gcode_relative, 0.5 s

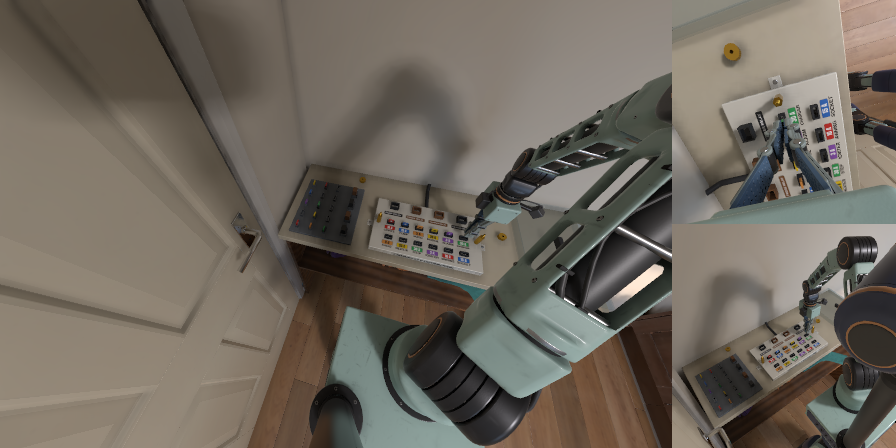R 468 -160 75, 0 1 -100, -100 -2 0, 3. Base. Camera -13 154 702, 52 15 -84, 28 -96 0

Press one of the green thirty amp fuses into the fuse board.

G91 G1 X0.4 Y-0.4 Z-5.2 A0.0 B0.1 C0.2 S0.0
